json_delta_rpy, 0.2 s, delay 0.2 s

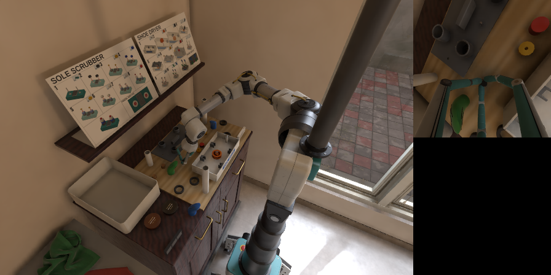R 546 -132 33, 34 0 -94, -94 0 -34, 9, tips 0 -7 197, 12 5 198, -11 5 198. Base. Camera 44 551 1019, 33 -64 -69, -89 -46 0

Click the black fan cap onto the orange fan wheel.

{"arm": {"position": {"x": -0.2, "y": -0.2, "z": -4.6}, "grip": 0.00, "thumb": {"thumb_x": 0.0, "thumb_y": -0.1, "thumb_z": 1.1}, "index": {"index_x": -0.1, "index_y": -0.1, "index_z": -0.1}, "middle": {"middle_x": 1.1, "middle_y": -1.1, "middle_z": -0.2}}}
